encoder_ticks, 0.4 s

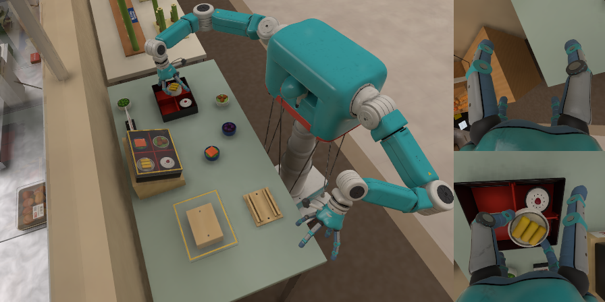R joints 58 75 -53 85 98 -95 -9, 455 -441 120, -14 13 -98, 86 51 -6, 60, tips 0 -38 123, 81 0 120, 0 36 123, -84 0 118. L joints 3 70 9 130 -128 87 -56, 414 467 154, 57 16 -81, 5 -99 -16, 126, tips 0 73 123, 73 0 123, 0 -73 123, -73 0 123. Torso joints 464. Base. Camera 805 621 1107, -29 -51 -81, -84 54 -3
2703,2905,1448,3012,3167,969,1948,60,0,-38,123,81,0,120,0,36,123,-84,0,118,2077,2847,2148,3529,596,3041,1408,126,0,73,123,73,0,123,0,-73,123,-73,0,123,464,0,0,2048

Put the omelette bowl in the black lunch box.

2765,2774,1414,2849,3096,939,1751,46,0,-29,121,85,0,117,0,22,119,-84,0,118,2077,2847,2149,3530,596,3041,1408,126,0,73,123,73,0,123,0,-73,123,-73,0,123,464,0,0,2048
